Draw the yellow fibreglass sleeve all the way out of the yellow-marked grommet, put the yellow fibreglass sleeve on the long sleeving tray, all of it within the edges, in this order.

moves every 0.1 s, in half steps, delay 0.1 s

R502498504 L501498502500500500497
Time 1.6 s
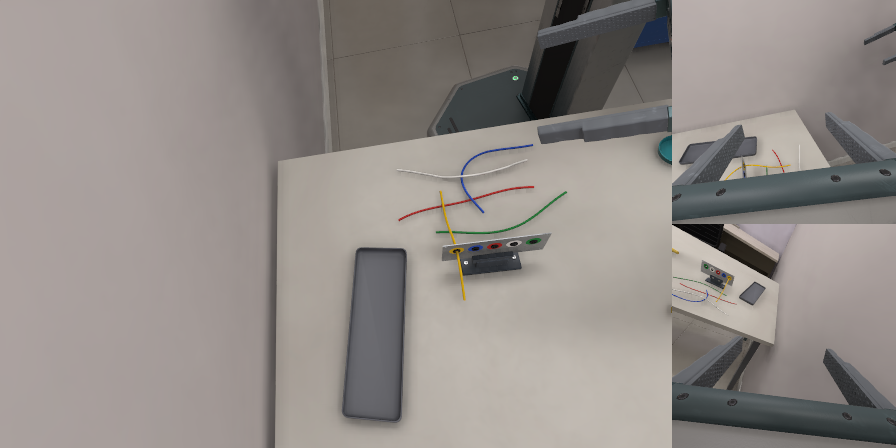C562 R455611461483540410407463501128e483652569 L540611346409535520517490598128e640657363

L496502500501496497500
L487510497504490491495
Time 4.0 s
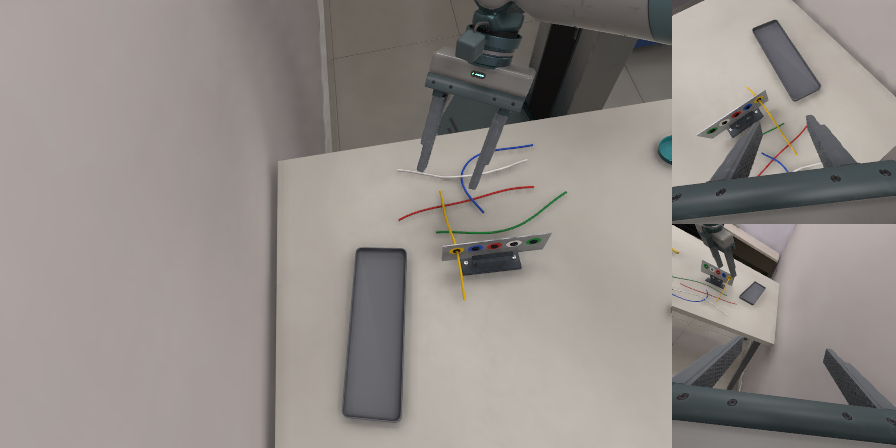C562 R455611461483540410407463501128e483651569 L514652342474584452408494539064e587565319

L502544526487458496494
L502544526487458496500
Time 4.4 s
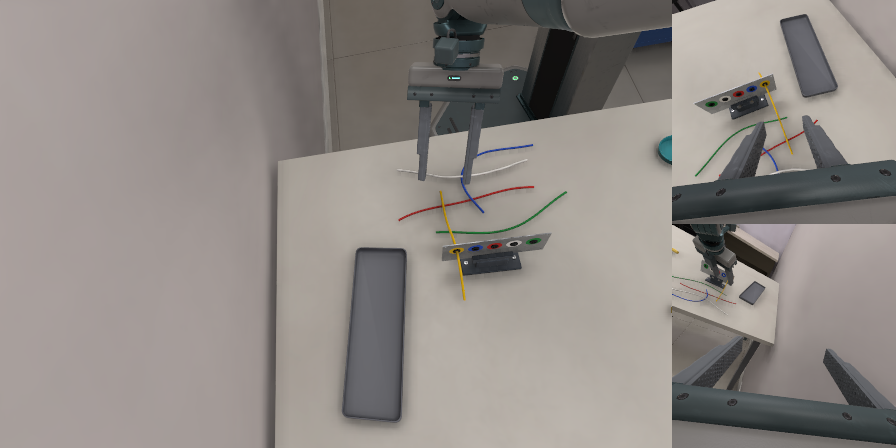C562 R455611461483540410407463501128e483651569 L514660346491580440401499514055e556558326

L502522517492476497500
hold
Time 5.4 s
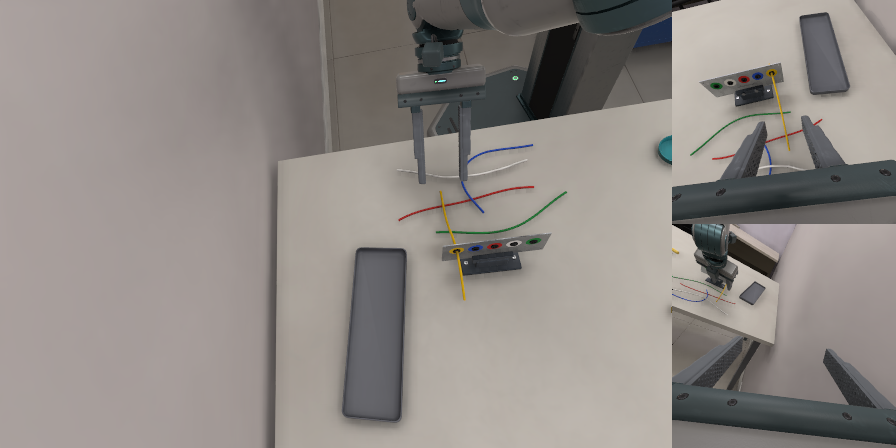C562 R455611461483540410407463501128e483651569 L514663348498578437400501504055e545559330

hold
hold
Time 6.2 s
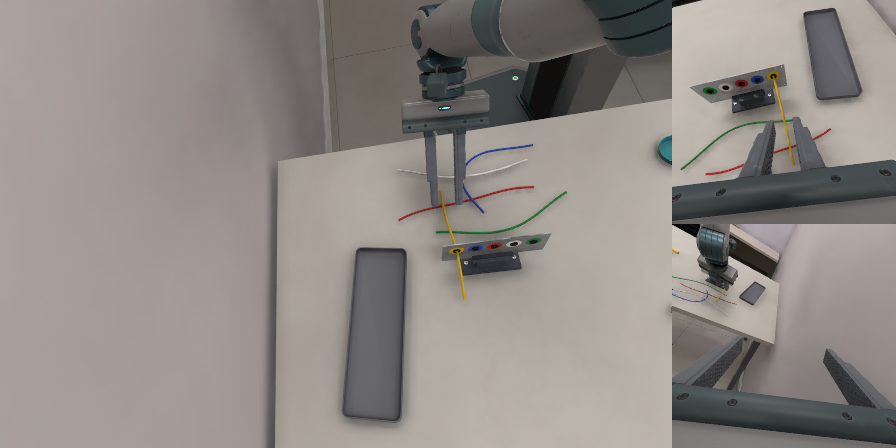C562 R455611461483540410407463501128e483651569 L515672338499578437400501503028e550563327

L503534465e504510496
L503530474e494502501
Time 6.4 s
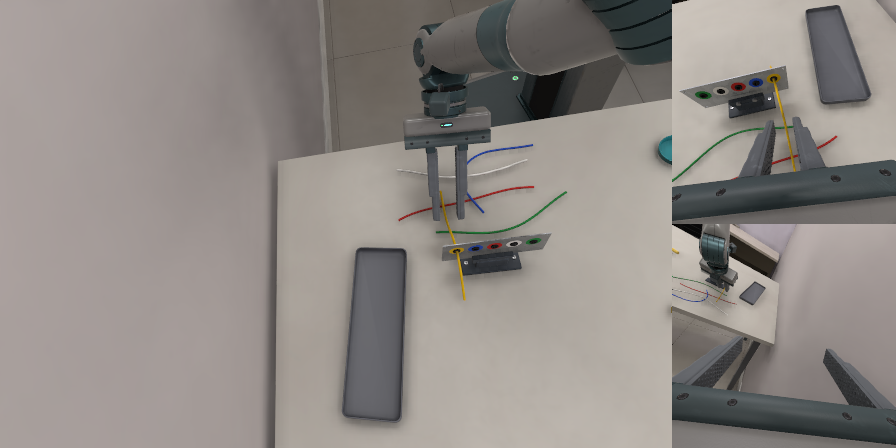C562 R455611461483540410407463501128e483651569 L515675334499578437400501504028e551564327

L501518484
hold
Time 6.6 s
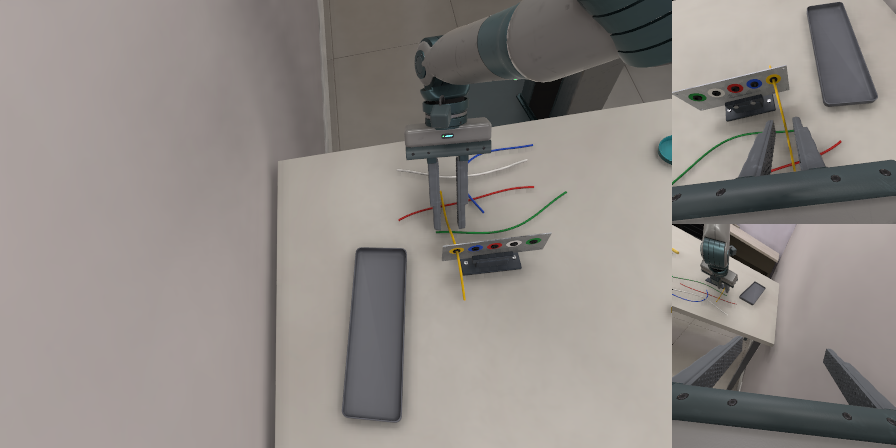C562 R455611461483540410407463501128e483651569 L515678332499578437400501504028e550564327

hold
hold
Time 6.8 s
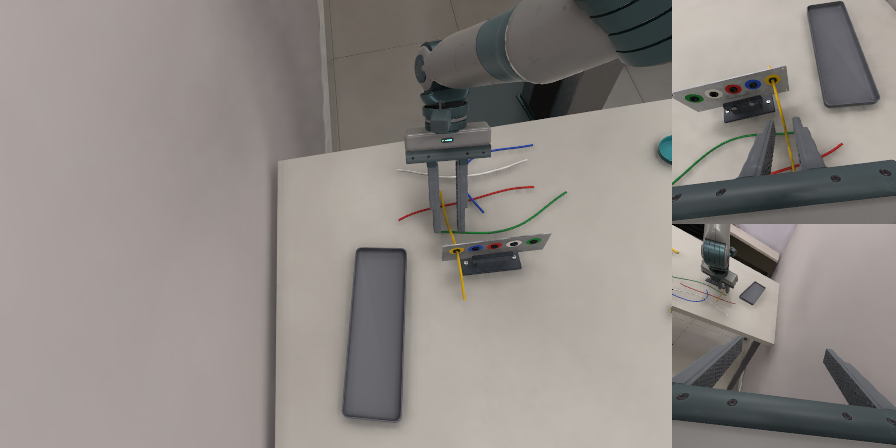C562 R455611461483540410407463501128e483651569 L515678332498578437400501504028e550564327

L502498504500500500472
hold
hold
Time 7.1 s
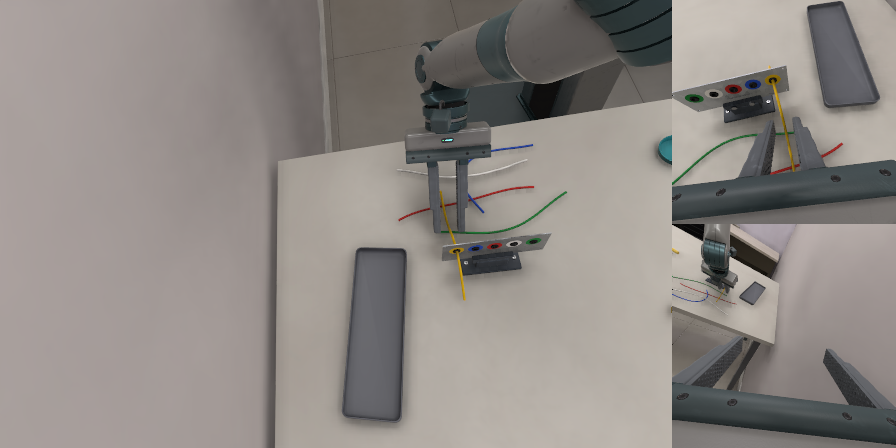C562 R455611461483540410407463501128e483651569 L515678332499578437400501504003e550564327

hold
L502496504
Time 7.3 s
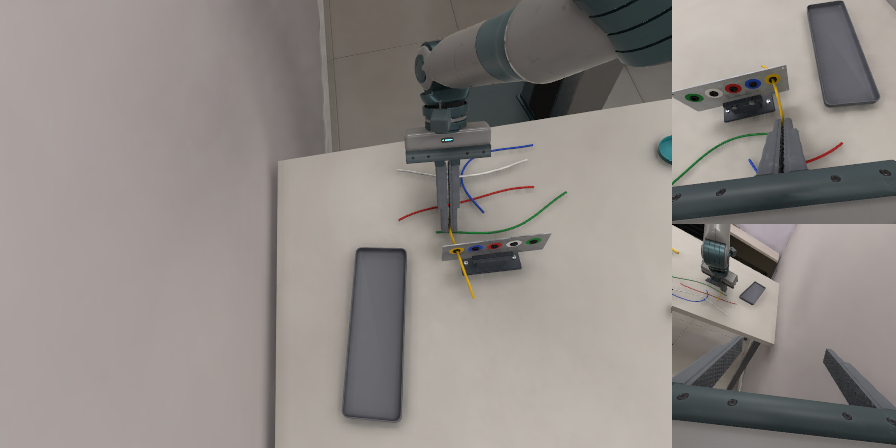C562 R455611461483540410407463501128e483651569 L515678332499578437400501504002e550564327

L503488514501500502500
L501478529
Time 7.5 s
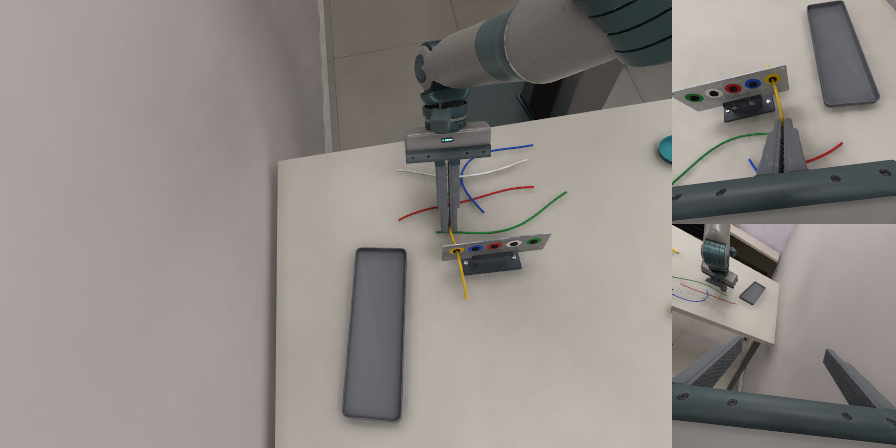C562 R455611461483540410407463501128e483651569 L515678333499578437400501504002e550564327

L500468540503500501500
L499462547504500500500
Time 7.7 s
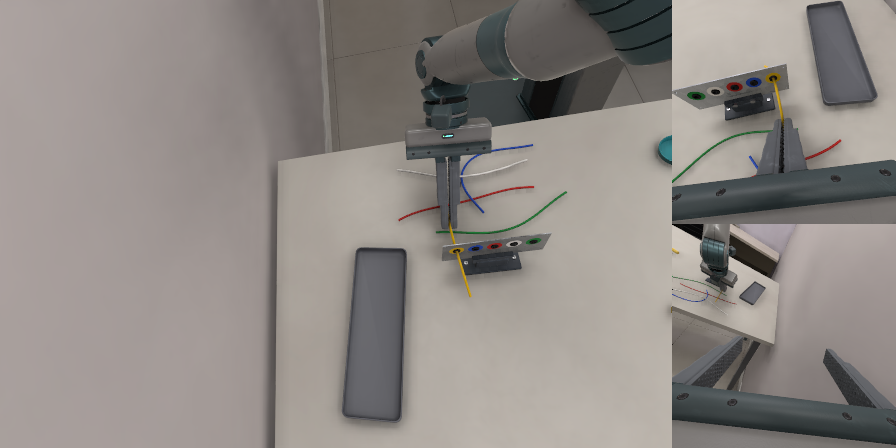C562 R455611461483540410407463501128e483651569 L515676335498578438400500504002e549563328

L499460552505500502500
L499458552505500502500
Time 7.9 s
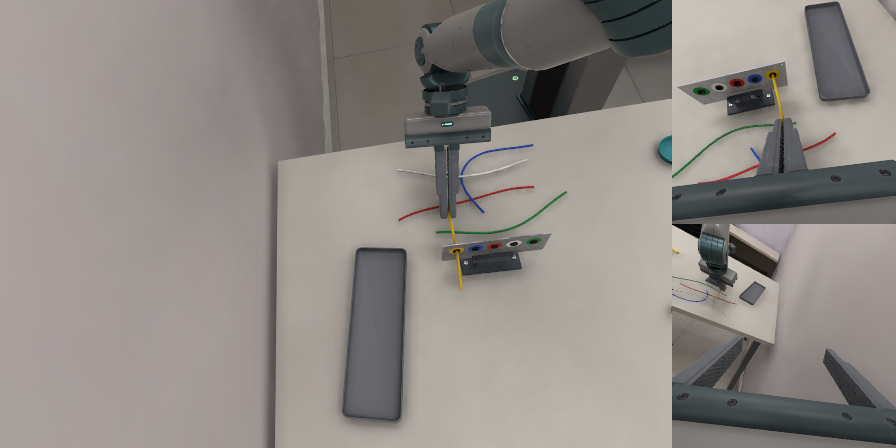C562 R455611461483540410407463501128e483651569 L515673339498579439400500504002e549561328

L499454552505502502500
L499448552
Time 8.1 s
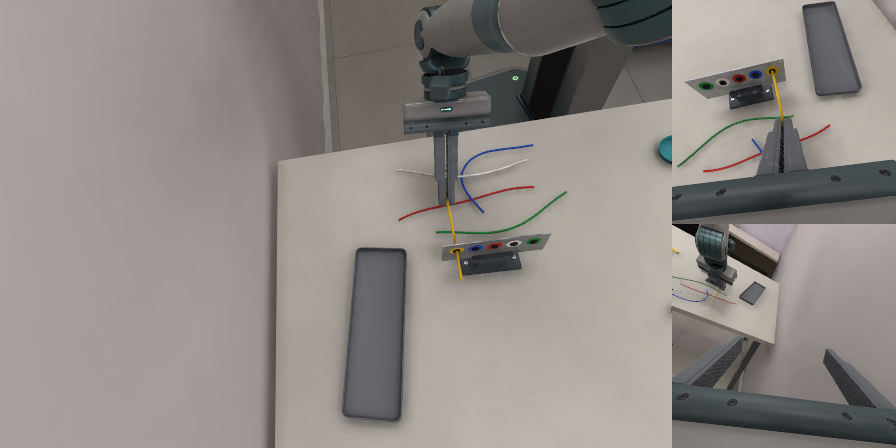C562 R455611461483540410407463501128e483651569 L515669344497580440400499504002e548558329

L499442552504500500500
L499438552505500502500
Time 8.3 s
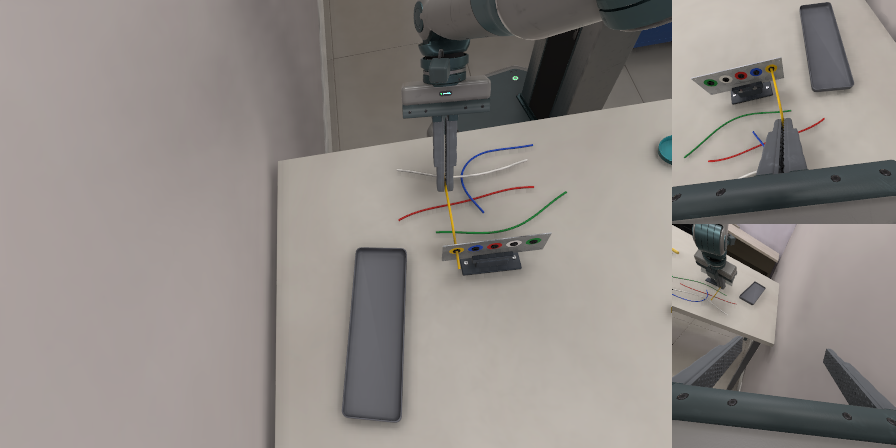C562 R455611461483540410407463501128e483651569 L514665349496581441400499505002e547555331

L499438552507500501500
L500440549
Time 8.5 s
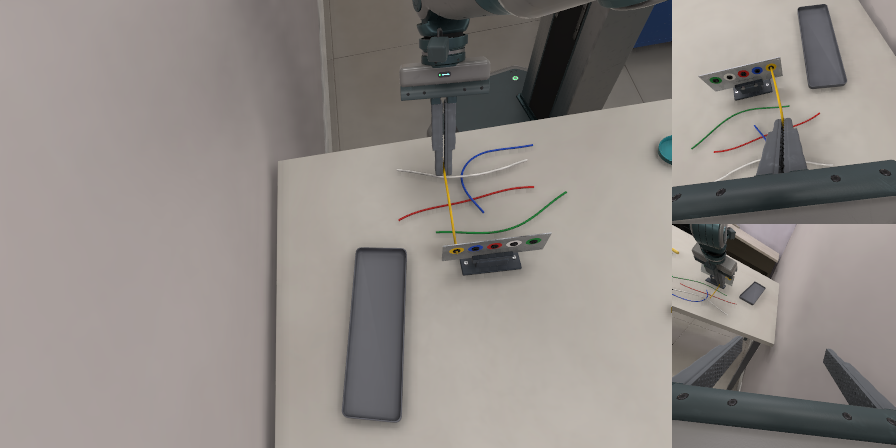C562 R455611461484540410407463501128e483651569 L514659353496582443400498505002e547551332

L499450543504500500500
L499460534504500500500
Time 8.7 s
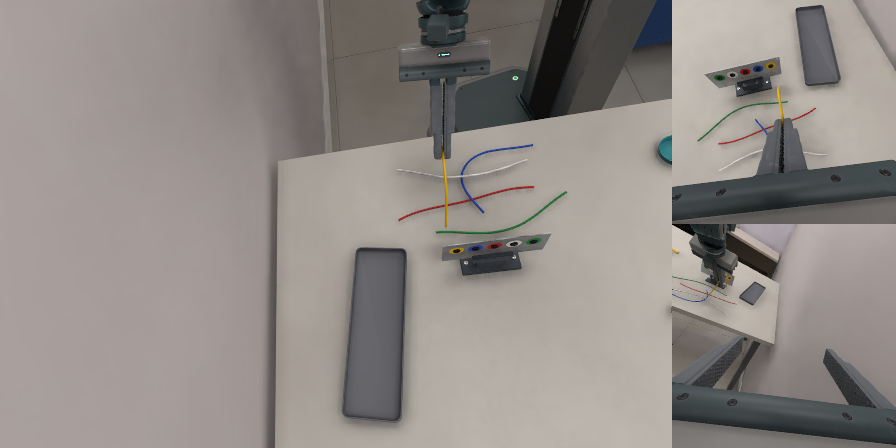C562 R455611461483540410407463501128e483651569 L514654357496583444400498505002e546547334

L499476521
hold
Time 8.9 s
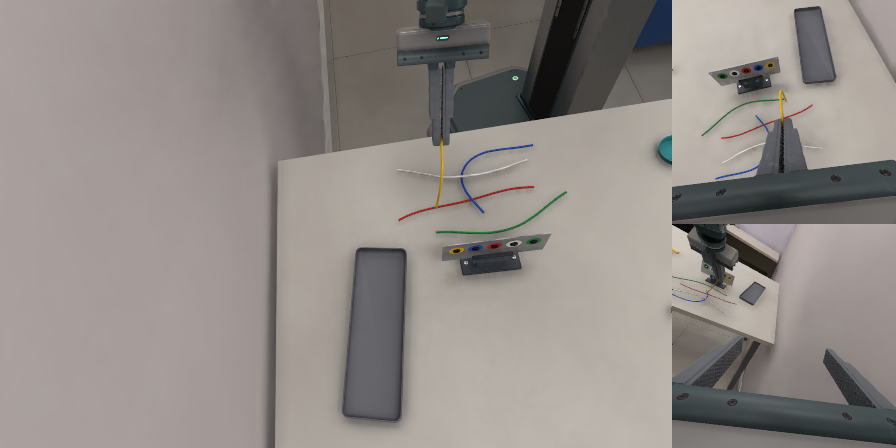C562 R455611461484540410407463501128e483651569 L514651360495584445400498505002e547545334

hold
hold
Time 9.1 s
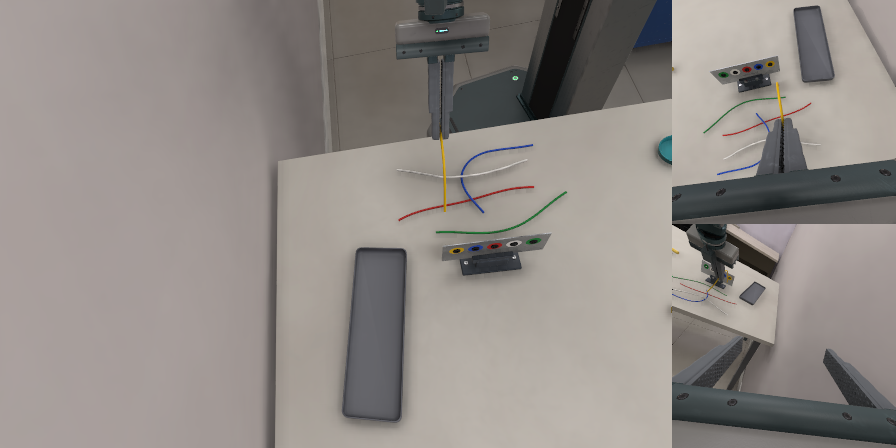C562 R455611461484540410407463501128e483651569 L514650361496584446400498505002e546545334

hold
L489498483501502502500
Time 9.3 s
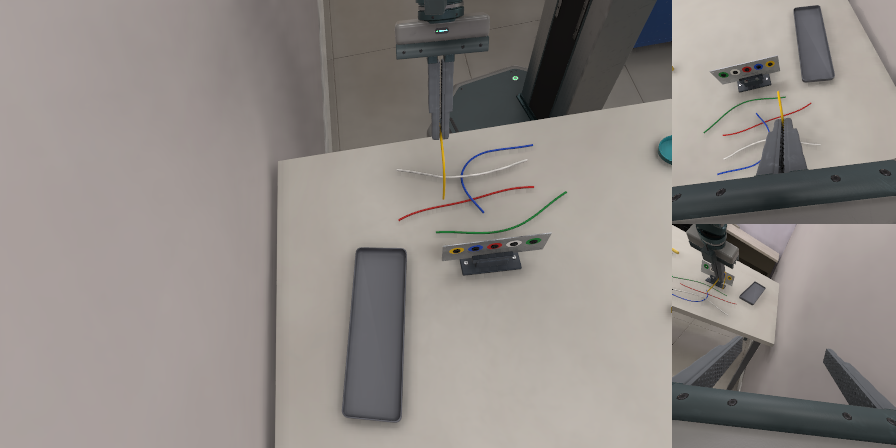C562 R455611461484540410407463501128e483651569 L513650361496584446400498505002e546545334

L475498463
L457500437504502503500
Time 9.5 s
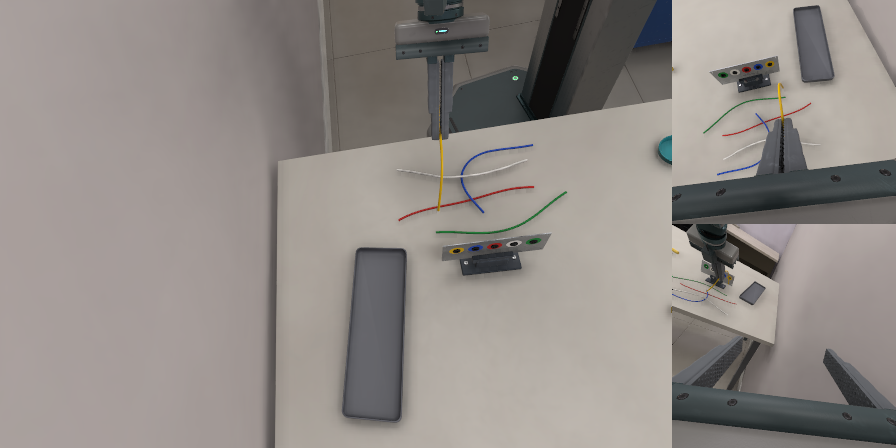C562 R455611461484540410407463501128e483651569 L512650359495584446400498505002e549546333

L442500415506502504500
L432500400507504505500
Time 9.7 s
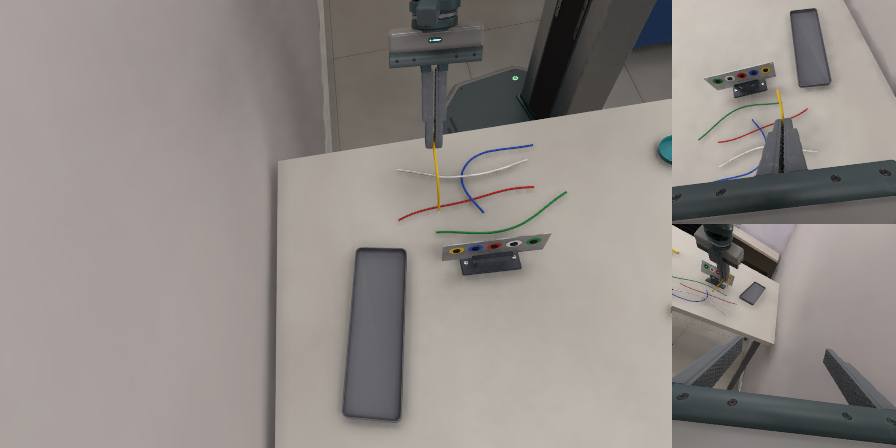C562 R455611461483540410407463501128e483651569 L508650353495585447400497506002e555547330

L433498393507504505500
L443498386505504506500
